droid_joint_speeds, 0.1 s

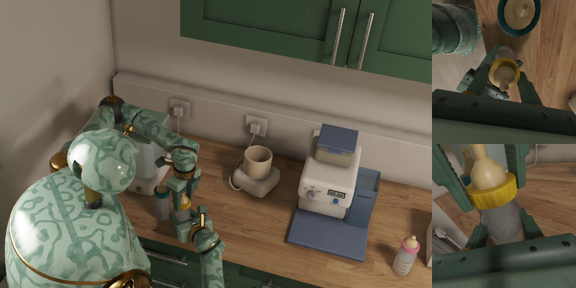R joints 43 0 -70 77 -96 33 -68, 377 244 964, -2 97 -24, 100 2 0, 54. L joints 93 56 -94 124 -126 105 149, 378 231 1031, -2 1 -100, 91 41 -1, 51. Torso joints 389. Camera -145 -893 2249, 38 68 -62, 89 -46 4

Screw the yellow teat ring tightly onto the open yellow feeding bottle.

[0.00, 0.00, 0.00, 0.00, 0.00, 0.00, 0.00, 0.61, 0.00, 0.00, 0.00, 0.00, 0.00, 0.00, 0.00, 0.63, 0.000]
